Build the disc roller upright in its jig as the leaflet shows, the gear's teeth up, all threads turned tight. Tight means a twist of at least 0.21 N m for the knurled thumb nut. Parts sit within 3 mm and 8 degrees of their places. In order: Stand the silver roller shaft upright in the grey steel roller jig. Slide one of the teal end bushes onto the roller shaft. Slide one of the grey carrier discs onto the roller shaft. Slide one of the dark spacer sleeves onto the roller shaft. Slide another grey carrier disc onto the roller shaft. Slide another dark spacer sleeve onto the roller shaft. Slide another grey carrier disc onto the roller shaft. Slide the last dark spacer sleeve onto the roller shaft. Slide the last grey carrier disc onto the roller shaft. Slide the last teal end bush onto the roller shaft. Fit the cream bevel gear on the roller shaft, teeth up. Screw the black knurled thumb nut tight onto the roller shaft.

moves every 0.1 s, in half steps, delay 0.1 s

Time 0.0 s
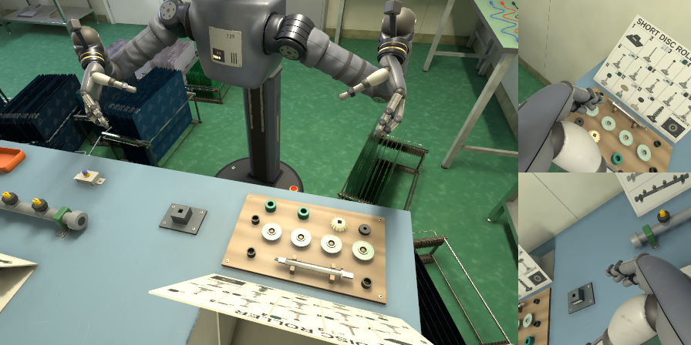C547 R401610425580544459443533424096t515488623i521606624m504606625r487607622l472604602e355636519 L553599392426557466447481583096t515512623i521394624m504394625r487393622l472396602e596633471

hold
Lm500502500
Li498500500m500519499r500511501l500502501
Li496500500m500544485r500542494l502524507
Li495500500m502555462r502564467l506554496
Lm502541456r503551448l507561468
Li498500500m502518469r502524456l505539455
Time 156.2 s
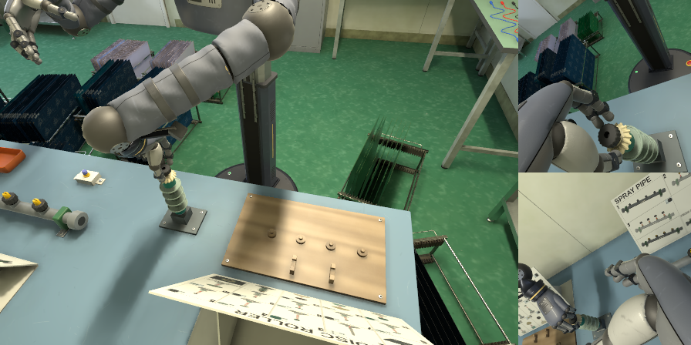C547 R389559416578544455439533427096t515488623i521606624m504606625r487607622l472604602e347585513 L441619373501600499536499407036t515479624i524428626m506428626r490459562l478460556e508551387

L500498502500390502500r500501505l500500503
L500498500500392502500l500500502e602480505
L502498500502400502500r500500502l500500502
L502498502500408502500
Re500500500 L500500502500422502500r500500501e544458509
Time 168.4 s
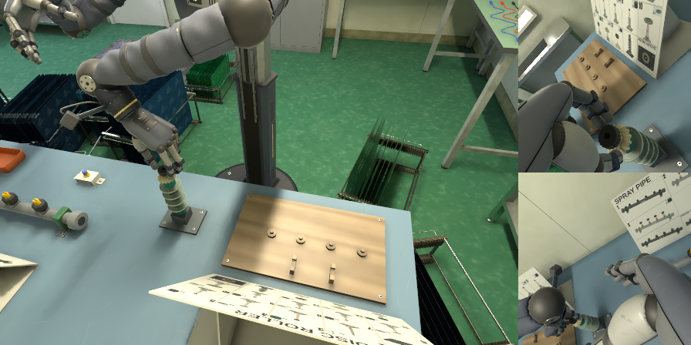C547 R389559416578544455439533427096t515488623i521606624m504606625r487607622l472604602e347586512 L441619373500600500410500544035t515478624i523429625m507428625r490460566l479461559e493546390

hold
L502498500t500495500i500505500m500505500e500490502
Lt500496500i500505500m500505500e502488500
Lt500501500i500505500m500505500
Li500505500m499500500
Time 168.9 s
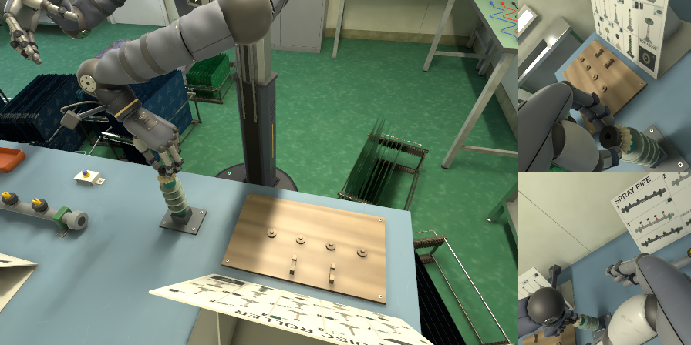C547 R389559416578544455439533427096t515488623i521606624m504606625r487607622l472604602e347586512 L441619373500600500410500544025t515475625i524436626m507435626r490460566l479461559e493545390

Lt500494498i500501499m500501499
Lt501486497i500502499m500503498r500500498l500500498
Lt501485497i499503499m500505498r500500497l501500497
Lt501489498i499504499
Lr500500497l501499498
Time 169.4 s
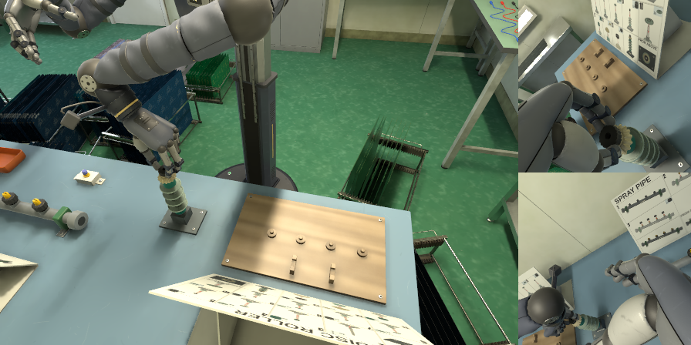C547 R389559416578544455439533427096t515488623i521606624m504606625r487607622l472604602e347586512 L441619373500600500410500544023t515473624i524435626m506435625r490460563l479460556e493545390

Li499505498r500500497l501500498
L500500500500510500500l500500498
L500500500500550500500t500489497r500500497l500500498
L500500500500590500500l500500498e544468491
L502500500500606500500i500505499m500505498r500499497l500499498
L502500500500608500500t500487497i499506499m500506498l500499498
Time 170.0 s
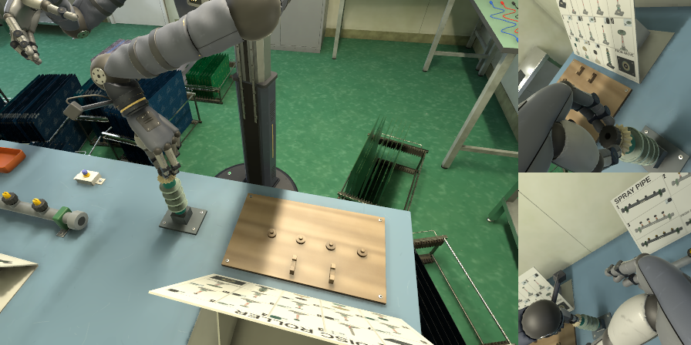C547 R389559416578544455439533427096t515488623i521606624m504606625r487607622l472604602e347587512 L441619373500600500448500585022t516473624i523435625m506435625r490460559l479460553e501540388

L502500500500608500500i499507499e580470495
L502500500500608500500i499507498r499499499l500499499
L502500500500608500500t500486496m500506498l500499499e594484503
L502500500500608502500r500499499
L502500498500604502500e578484513
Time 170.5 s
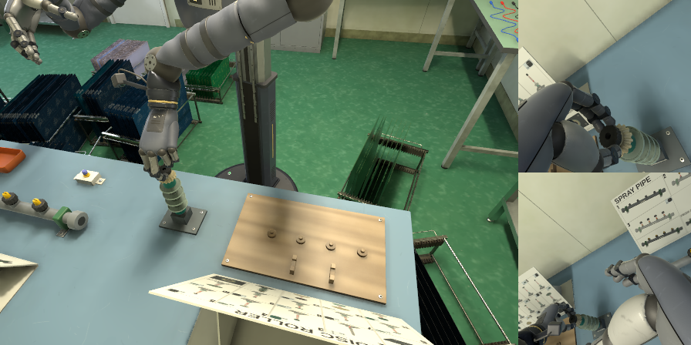C547 R389559416578544455439533427096t515488623i521606624m504606625r487607622l472604602e347586512 L441619374501600500537500593022t516472624i524436625m506435625r490458557l478458551e525535388

L502500498502596500500
L500500498502572500500r499499499
L500500498500548502500e506474506
L500500498500536502500
L500500500502532500500
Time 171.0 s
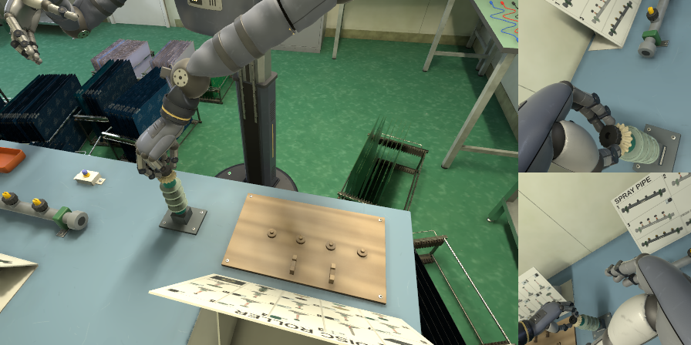C547 R389559416578544455439533428096t515488623i521606624m504606625r487607622l472604602e347586512 L441619374500600500590500544022t516472624i524435625m506435625r489457556l478458551e531527390

L500500500502532500500e480470503
L500500498500532500500e494488502
L500500496498534500500
L500500498498540500500e536560493
L502500500500542500500
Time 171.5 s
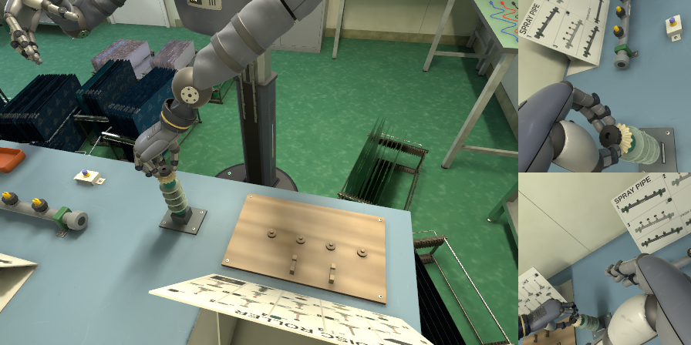C547 R389559416578544455439533427096t515488623i521606624m504606625r487607622l472604602e347586512 L441619373500600499599500517022t516472624i524435625m506435625r489457556l478458551e531530390

L504500500502544500500
L502500500500544500500
L500500500500552500500
L500500500500570500500
L500500500500586500500
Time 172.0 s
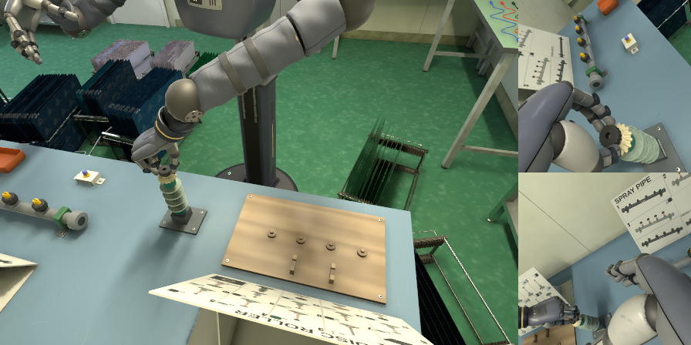C547 R389559416578544455439533428096t515488623i521606624m504606625r487607622l472604602e347586512 L441619373500600500593500464022t516472624i524435625m506435625r489457556l478458551e532545389

L500500500500596500500e424530488
L500502500498604500500
L500500500498610500500e396516497
L500500502500610498500
L500502502498610498500e390500510
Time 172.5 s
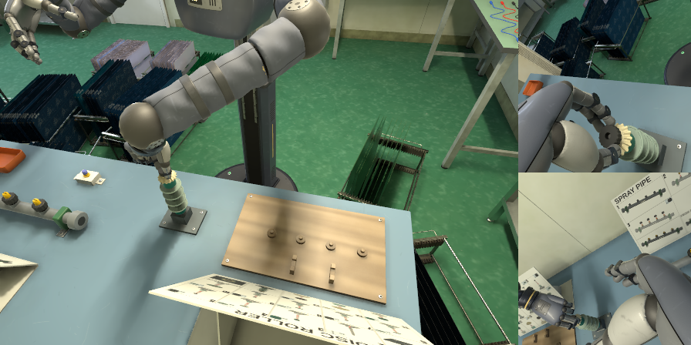C547 R389559416578544455439533428096t515488623i521606624m504606625r487607622l472604602e347586512 L441619373499600500533500405022t516472624i524435625m506435625r489457556l478458551e508552387

L500500500498610498500
L502500498498610498500
L502500500498604498500e431486518
L502500498496568498500
L502500498496526498500
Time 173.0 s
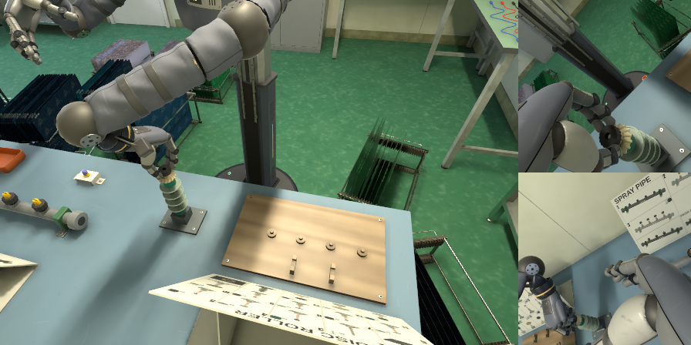C547 R388559416578544455439533428096t515488623i521606624m504606625r487607622l472604602e347586512 L441619374499600501438500422022t516472624i524436625m506435625r489457556l478458551e488550391

hold
hold
hold
hold
hold
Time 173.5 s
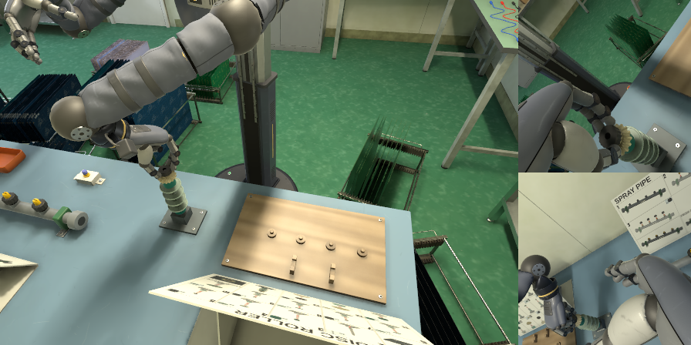C547 R389559416578544455439533428096t515488623i521606624m504606625r487607622l472604602e347586512 L441619373500600500436500423022t515472624i524436625m506435625r489457556l478458551e488550391

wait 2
Lt500493498i499504499m500504498
L502500500500498500500t500499500i500501500m500501500
Lt500501500i500499500m500499500
L500502500500490500500t500502500i500497500m500497500
L500502500500454500500t500503500i500496500m500496500
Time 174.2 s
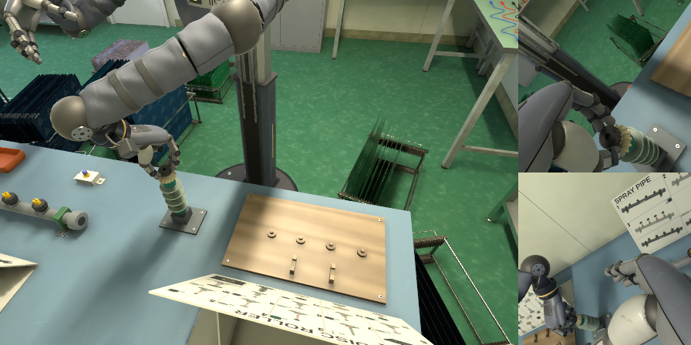C547 R389559416578544455439533427096t515488623i521606624m504606625r487607622l472604602e347586512 L441619373500600500439500421026t515475624i524434625m506434625r489457556l478458551e488550391

L500500498500414500500t500504500i500494500m500494500r500501502l500501501
L502500498500394500500m500496500r500501504l500502504e577508482
L504500500502392502500l501503504e593498481
L502498500502392502500r500501506l501501505
L500498500500390502500e608492492
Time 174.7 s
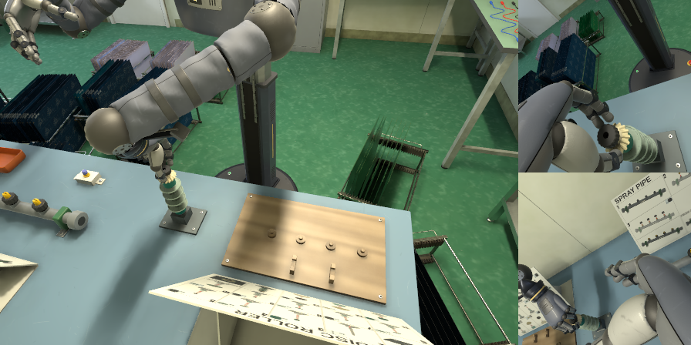C547 R389559416578544455439533427096t515488623i521606624m504606625r487607622l472604602e347586512 L441620373500600500537500407035t515478624i524428625m506428625r490459562l478461556e508552387

L500498502500390502500r500500503l500500503
L500498502500392502500r500500502e606476507
L500498500500400502500r500500502l500500502
L500498500500408502500
L500498502500422502500r500500502l501500501e540458509
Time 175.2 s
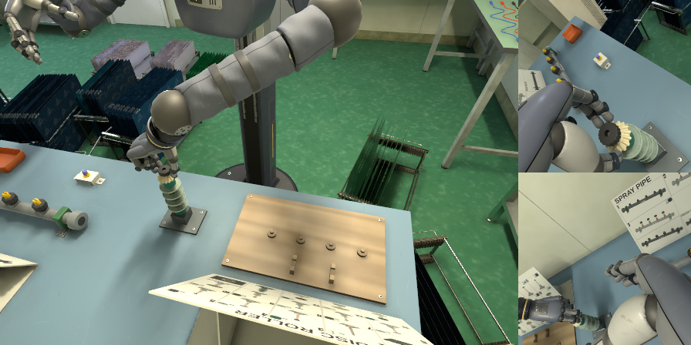C547 R389559416578544455439533427096t515488623i521606624m504606625r487607622l472604602e347586512 L442620373501600500595499468035t515479624i524428625m506428625r490459565l478461559e533545389

L498498502500442502500
L498498502500454502500
L500500500500458500500
L500500500500458500500
L500500502500458500500e482452503
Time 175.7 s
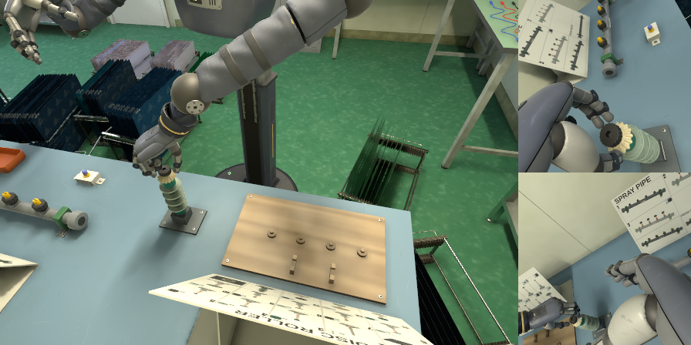C547 R389559416578544455439533427096t515488623i521606624m504606625r487607622l472604602e347586512 L441620373500600500599500514035t515479624i524428625m506428625r490459566l479461559e534533390

L500500504500458500500e492482502
L500500502502458500500e512514500
L500500498500458500500e520536499
L500500496500458500500e514548496
L500500498500450500500
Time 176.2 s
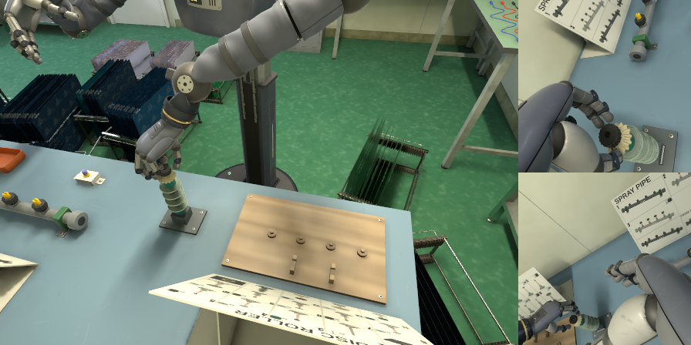C547 R389559416578544455439533427096t515488623i521606624m504606625r487607622l472604602e347586512 L441620373500600501586500551035t515479624i524428625m506428625r490459566l479461559e535537390

L500500500500430500500
L498500502500414500500
L498498500500402500500
L498500500500394500500e416514487
L498502500500392498500
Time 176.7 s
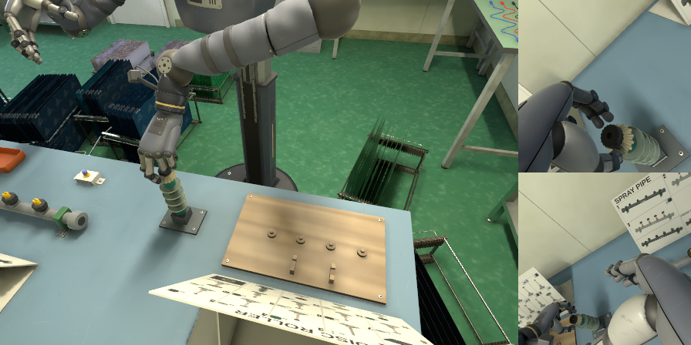C547 R389559416578544455439533428096t515488623i521606624m504606625r487607622l472604602e347586512 L441619373498600500511500599035t515479624i524428625m506428625r490459566l479461559e523544387

L498500500500392498500
L500500502500390498500e404524503
L500500504502390498500
L500500504502392498500e418508511
L502502502502398498500e420478513
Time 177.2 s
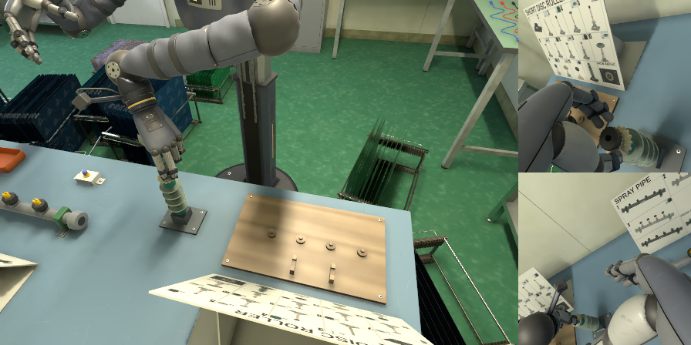C547 R389559416578544455439533428096t515488623i521606624m504606625r487607622l472604602e347586512 L441620373499600500421499561035t515479624i524428625m506428625r490459566l479461559e500550388

L500498500502434498500e448472508
L498498502502474498500
L500500502
L502500500500500500500
Lt500497500i500503500m500503500
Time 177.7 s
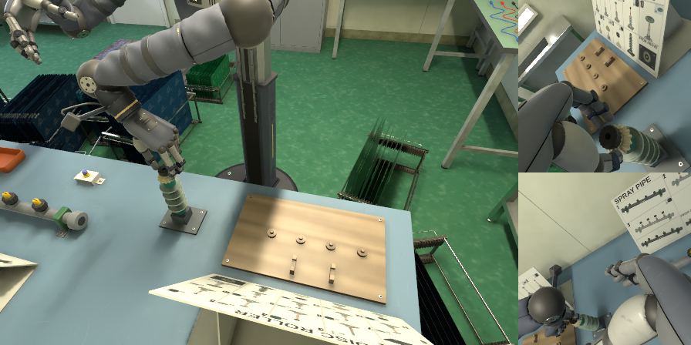C547 R389559416578544455439533427096t515488623i521606624m504606625r487607622l472604602e347586512 L441619373500600500410500543035t515479624i524428625m506428625r490459566l479461559e493546390

L500498500t500495500i500505500m500505500
hold
L500498500t500496500i500505500m500505500
Lt500496500i500505500m500505500
Lt500501500i500505500m500505500
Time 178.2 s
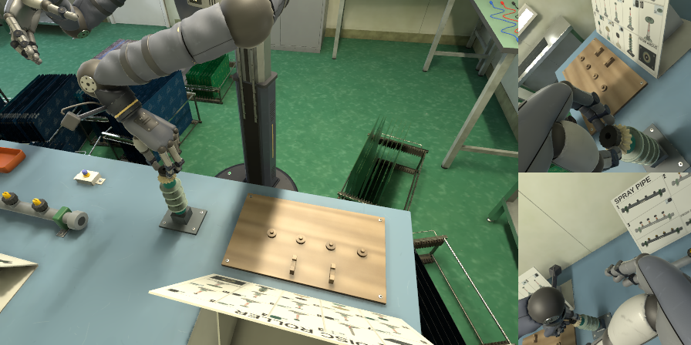C547 R389559416578544455439533427096t515488623i521606624m504606625r487607622l472604602e347586512 L441619373500600500410500543025t515475625i524434626m506435625r490459566l479461559e493546390

Lt500494498i499502499m500501499
Lt502481495i499506498m499506497r500500497l500500498
Lt503469489i498511496m499511495
Lt504468488i498515495m499514494r500500497l501500497
Lt503469488i498516494m500515493r500500497
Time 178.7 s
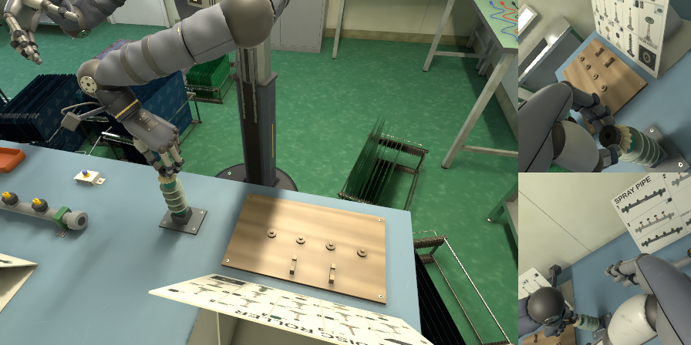C547 R389559416578544455439533428096t515488623i521606624m504606625r487607622l472604602e347586512 L441619373500600500410500543021t515471624i524435625m506435625r490459563l479461557e493546389

Ll501499498
Lr500500497l501500498
Lm499515494r500500497l500500498
hold
Lr500499497l500500498
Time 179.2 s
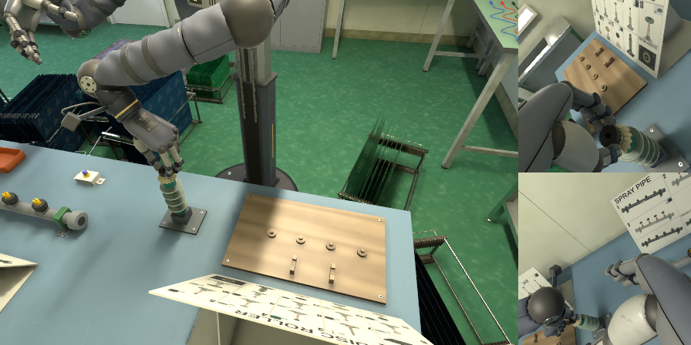C547 R389559416578544455439533428096t515488623i521606624m504606625r487607622l472604602e347586512 L441619373500600500410500543020t515471624i525436625m506436625r490460559l479460554e493546390

hold
hold
Lr500499498l500499499
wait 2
L500498500500504500500r500499499l500499499
L500498500500512500500
L500500500500518500500
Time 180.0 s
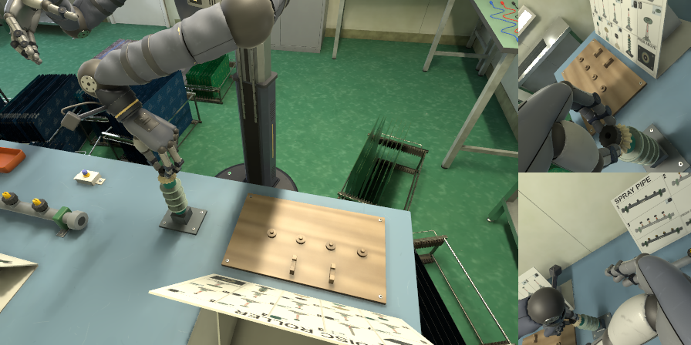C547 R389559416578544455439533428096t515488623i521606624m504606625r487607622l472604602e347586512 L441619373500600500412500547020t515471624i525436625m506436625r490458556l478459551e494546389

L500500500500520500500
L502498500500524500500
L502498500500528500500
L500500500500532500500
L500500500498538500500e520482497
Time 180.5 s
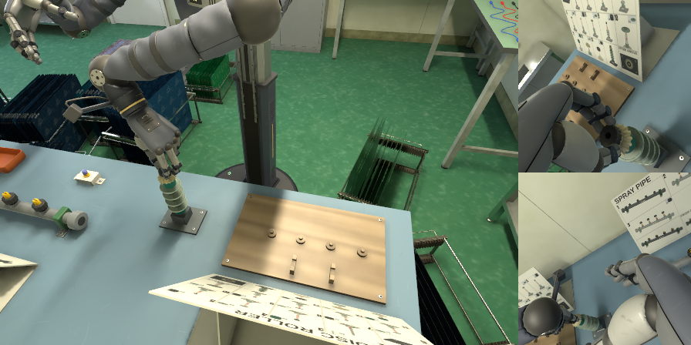C547 R389559416578544455439533427096t515488623i521606624m504606625r487607622l472604602e347586512 L441619373500600501426500567020t516472624i525436625m506436625r490457556l478459551e497544389

L500498502498544502500
L502498500500552500500
L500498500500560500500
L500498500500562500500e546482495
L502498500500562500500
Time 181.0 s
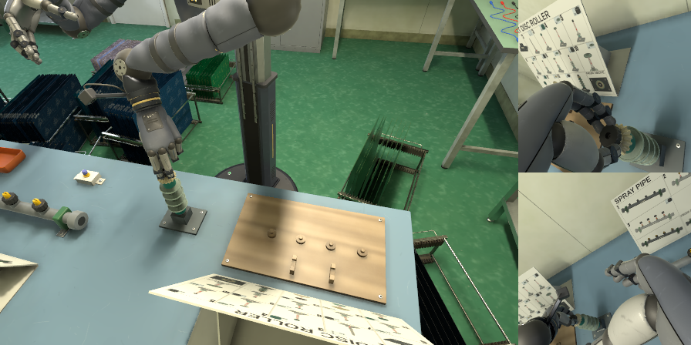C547 R389559416578544455439533427096t515488623i521606624m504606625r487607622l472604602e347586512 L441619373500600500468500595020t516472624i525436625m506436625r490457556l478459551e507540387

L502498500500562500500e548482500
L500498500500562502500
L500498500500562502500
L502498500500562502500e554490504
L502498500500562500500
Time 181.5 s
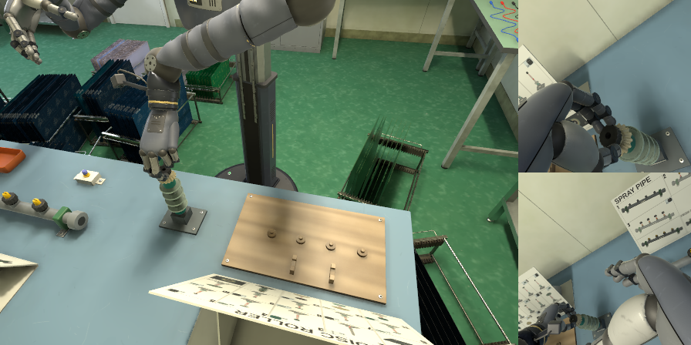C547 R389559416578544455439533427096t515488623i521606624m504606625r487607622l472604602e347586512 L441619373500600500533500594020t516472624i525436625m506437625r490457556l478459551e521536388

L500498500500562500500
L500498500500562502500
L500498500500562502500
L502498500500560500500e536504507
L502500498500560500500e536508507
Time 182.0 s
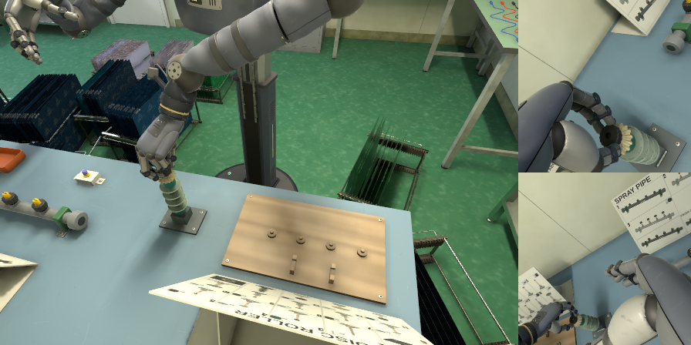C547 R389559416578544455439533428096t515488623i521606624m504606625r487607622l472604602e347586512 L441619374501600500576500565020t517471624i525436625m506437625r490457556l478459551e533536389

L500500500502560500500t500469488i496516495
L500498500502558500500
L500498498500552502500e498492500
L500500498500548502500e508524498
L500500500500550500500e518556499
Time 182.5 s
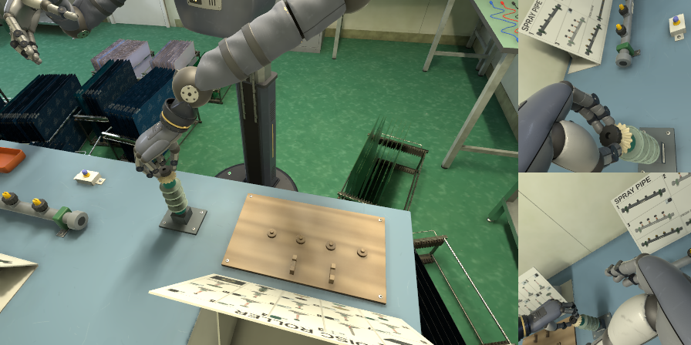C547 R388559416578544455439533428096t515488623i521606624m504606625r487607622l472604602e347586512 L441619373500600500598500518020t517471624i523435625m505437625r490457556l478459551e535536390

L502498500500556500500
L502498498500560500500
L500500500500562500500t498470488
L500498502500564500500
L500498502500564500500
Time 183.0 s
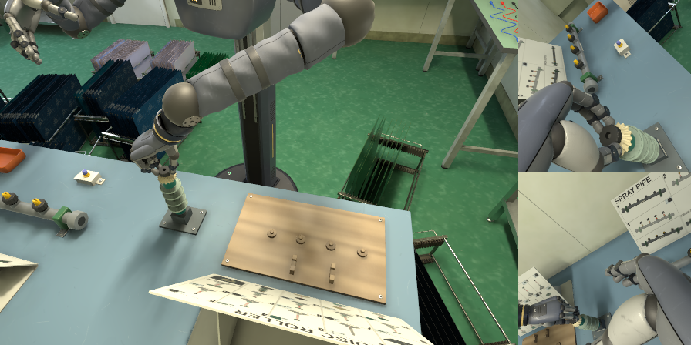C547 R389559416578544455439533428096t515488623i521606624m504606625r487607622l472604602e347586512 L441619373500600500591500458020t517471624i523435626m505436625r490457556l478459551e533549389

L500500500500564500500
L500498500500564500500e446512492
L500498500500562500500
L500498500498562500500
L502498500498564500500t496470488i499518494
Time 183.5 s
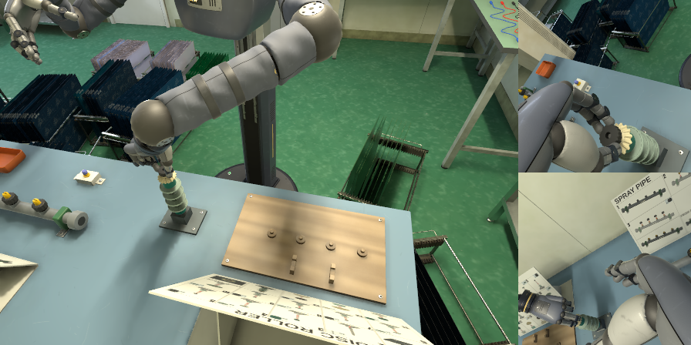C547 R389559416578544455439533428096t515488623i521606624m504606625r487607622l472604602e347586512 L441619373499600500557501418020t517471624i522435626m505437625r490457556l478459551e519554387

L502498500500564500500e432498500
L502498500500564498500
L502498500498564498500
L502498502498564500500e440492506
L502498500498564500500
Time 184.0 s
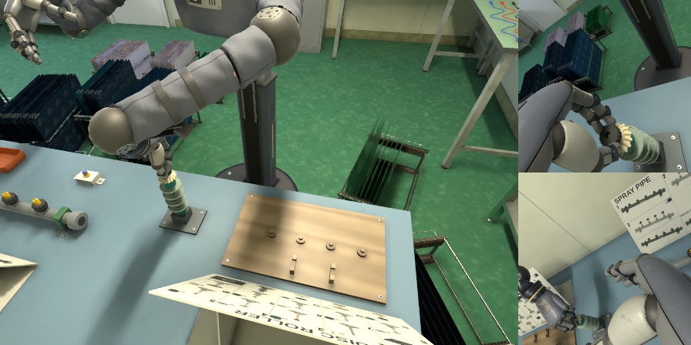C547 R388559416578544455439533428096t515488623i521606624m504606625r487607622l472604602e347586512 L441619373499600500501500400020t518471624i524435626m505437625r490457556l478459551e502553388

L502498500500564498500t494471488
L502498500500564498500e446492512
L502498500498564500500t491471488m501513494
L504498500498564500500
L504498500500550500500
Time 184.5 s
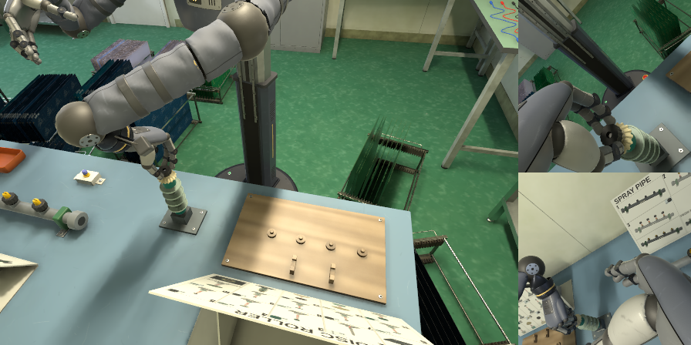C547 R388559416578544455439533427096t515488623i521606624m504606625r487607622l472604602e347586512 L441619374499600500442500419019t521471624i524435626m505438625r490457556l478459551e490552391

L504498498500526500500t489470487i497518493m501512494
hold
Lt487470487
hold
L502500500500500500500t486470487
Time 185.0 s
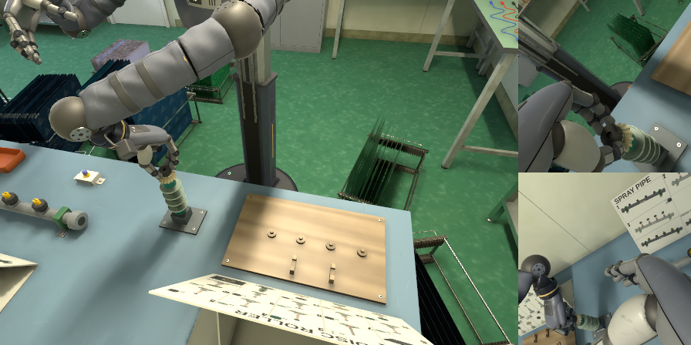C547 R388559416578544455439533427096t515488623i521606624m504606625r487607622l472604602e347586512 L441619374499600501437500422020t521471624i523435625m505438625r490457556l478459551e488552391

hold
hold
hold
L502500500500500500500
hold
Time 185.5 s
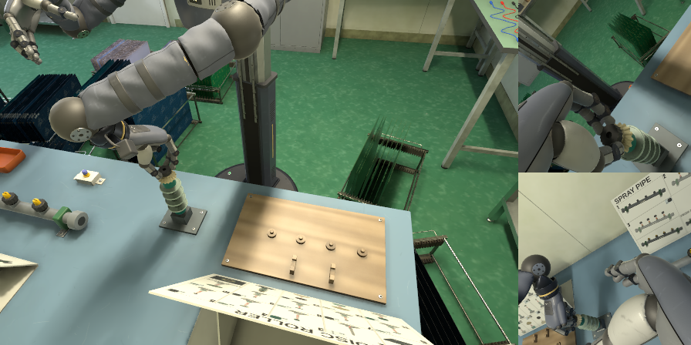C547 R389559416578544455439533427096t515488623i521606624m504606625r487607622l472604602e347586512 L441619374500600501438500421020t520471624i523435625m505438625r490457556l478459551e488552391

hold
hold
L504500498t493478492i499513496m501509496
L504498498498502500500t496494498i500504499m500503499
L504498498t500501500i500499500m500499500
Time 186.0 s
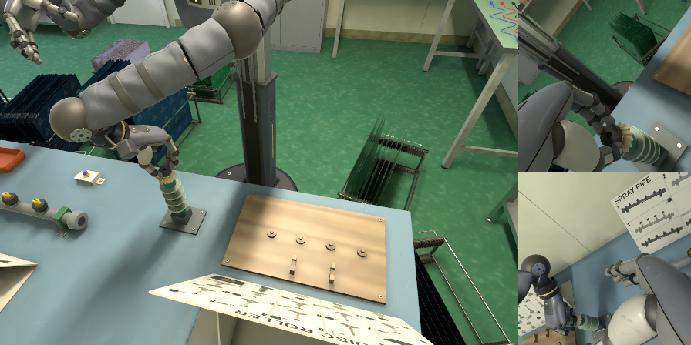C547 R388559416578544455439533428096t515488623i521606624m504606625r487607622l472604602e347586512 L441619374500600500438500422021t521472624i524434626m505438625r490457556l478459551e488552391

Lt499502500i499498500m500497500
L504500498500500500500t498503500i499497500m500496500
Lt498504500i500496500m500495500
L500500500500498500500t497505500i500495500m501493500r500503503l501502503
L500500500500490500500t496504500i500497500r500502506l501502505
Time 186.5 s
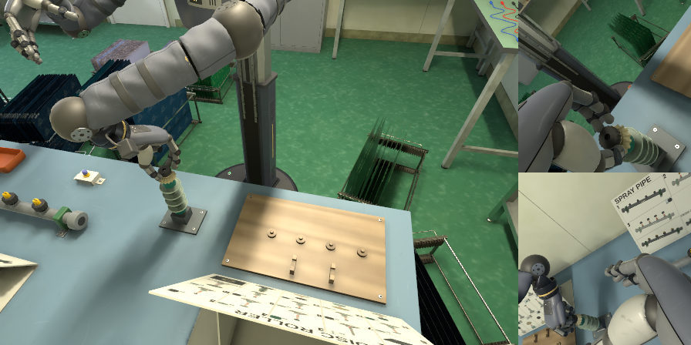C547 R389559416578544455439533427096t515488623i521606624m504606625r487607622l472604602e347586512 L441619373500600500438500421031t519477624i523429626m505431625r490458556l478459552e488552391

L500502502500454502500t496502500i500499500r500501505l500501504
L500502500500414502500r500500503l500500502e552508486
L502500498500394500500r500500502l500500502
L502498500500390500500r500500502
L502498502502392502500r500500502e606500487
